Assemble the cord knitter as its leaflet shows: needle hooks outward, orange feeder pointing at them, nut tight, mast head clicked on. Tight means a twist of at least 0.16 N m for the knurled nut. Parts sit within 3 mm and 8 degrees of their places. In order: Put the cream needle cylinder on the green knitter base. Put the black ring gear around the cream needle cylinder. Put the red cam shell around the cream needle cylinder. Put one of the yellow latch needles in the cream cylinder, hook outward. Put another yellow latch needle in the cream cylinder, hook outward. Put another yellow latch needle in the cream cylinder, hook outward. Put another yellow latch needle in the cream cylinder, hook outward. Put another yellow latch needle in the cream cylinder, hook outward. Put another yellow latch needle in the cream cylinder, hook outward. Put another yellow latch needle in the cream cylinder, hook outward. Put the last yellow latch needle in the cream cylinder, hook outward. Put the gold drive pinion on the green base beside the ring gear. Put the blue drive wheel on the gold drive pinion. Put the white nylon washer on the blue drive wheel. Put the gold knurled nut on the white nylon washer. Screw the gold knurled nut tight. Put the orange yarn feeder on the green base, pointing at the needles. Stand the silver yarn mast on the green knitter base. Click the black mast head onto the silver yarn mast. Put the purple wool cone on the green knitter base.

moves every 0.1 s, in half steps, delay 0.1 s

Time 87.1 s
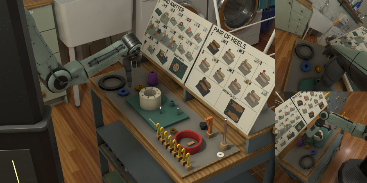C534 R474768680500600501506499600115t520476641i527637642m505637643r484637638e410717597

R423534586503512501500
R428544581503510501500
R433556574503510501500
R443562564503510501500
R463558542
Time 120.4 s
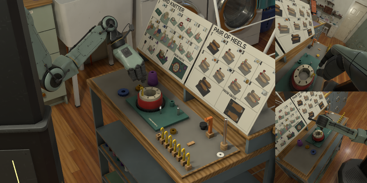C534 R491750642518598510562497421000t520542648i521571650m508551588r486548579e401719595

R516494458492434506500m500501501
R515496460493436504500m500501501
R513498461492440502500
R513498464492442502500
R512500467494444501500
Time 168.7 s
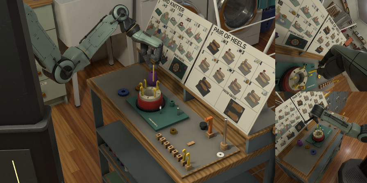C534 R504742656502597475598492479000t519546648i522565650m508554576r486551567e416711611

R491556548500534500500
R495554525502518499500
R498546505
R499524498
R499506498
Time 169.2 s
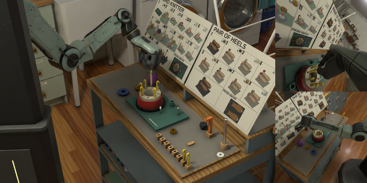C534 R503755662499597475593492464000t520546648i522565650m508554576r486551567e418708618

hold
hold
R501506502497496499500
R502512504495494496500
R501510502
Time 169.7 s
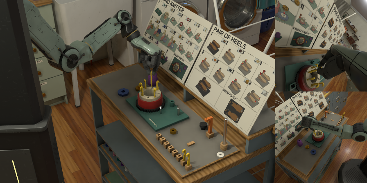C534 R503756663501596473594490466000t520546648i522565650m508554576r486551567e418708618

R500506500499498498500
R500504500
R500506500
R500508500
R500508500
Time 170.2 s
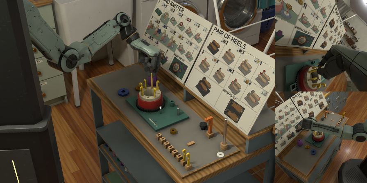C534 R503758663502596473594489467000t520546648i522565650m508554576r486551567e417708617

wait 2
R500500500
hold
R500502500
R500516500
R500530500
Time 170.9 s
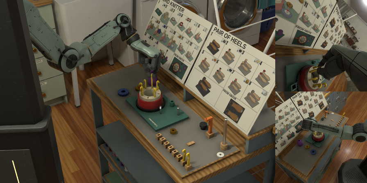C534 R503760663502596473594489467000t520546648i522565650m508554576r486551567e417708617

R500532500
R500526500
R499514498
hold
hold
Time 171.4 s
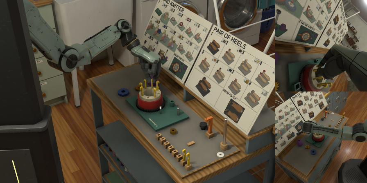C534 R503766662502596473594489467000t520546648i522565650m508554576r486551567e417708617

hold
Rt502506498i501492497
Rt501502499i501497499
Rt500499500i500501500
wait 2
Rt500499500i499501500
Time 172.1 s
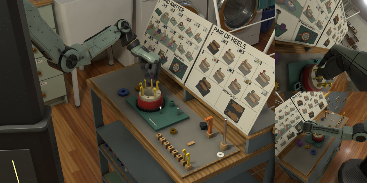C534 R503766662502596473594489467000t519545648i522566650m508554576r486551567e417708617

Rt500497500i499503500
hold
Ri500503500m500499502r500499502
Ri499503500m500501504r500498506
R499496503t500500501i500502500m500500506r500499506
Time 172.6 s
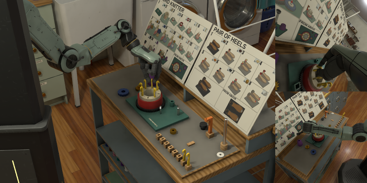C534 R503766662502596473594489467001t519542648i522570650m508554578r486550570e417708617

R499470507t500499501m500497507r500499507
R500438509m500498508r500499506
R502404504500502500500r500499505
R502388487500504500500m500500503
R512406446503510501500m500500502r500500502
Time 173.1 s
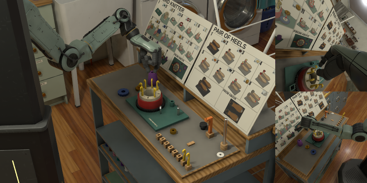C534 R503746663502596474593489466001t519541649i522571650m508552588r486549579e418707618

R523440402505518502500
R529470376507524501500
R532486368509526500500
R530494369509526500500
R528496370506526499500
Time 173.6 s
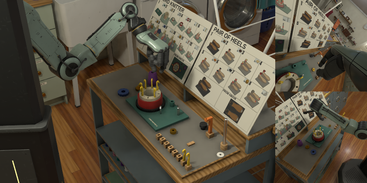C534 R511737632497598482584493447001t519541649i522571650m508552589r486549580e420712605

R528502370506524499500
R530510369507524496500
R530520369507524496500
R529528371507524496500
R528536377507524496500
